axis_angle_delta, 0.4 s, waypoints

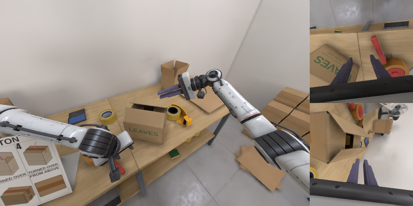R 631 4 264, 14 87 -47, 7 46 88, 14. L 384 162 105, 36 0 -93, -59 78 -22, 60. Base. Camera 156 6 589, 78 5 -63, 7 -100 0

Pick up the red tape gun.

right position: 0.0 0.0 0.0; rotation: 0.91 0.05 0.40 0.1
left position: -2.5 4.5 -2.1; rotation: 0.75 -0.17 0.64 30.4
base: 0.0 0.0 0.0
